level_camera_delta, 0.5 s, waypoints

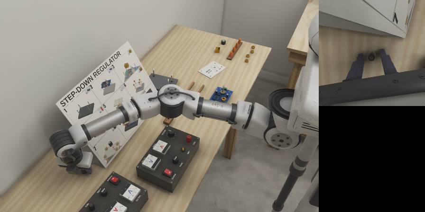R -306 913 623, 2 97 24, 99 1 -14, 37. Base. Camera 930, -3 70 72, 100 4 0

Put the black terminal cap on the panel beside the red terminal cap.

R500500500500500500463
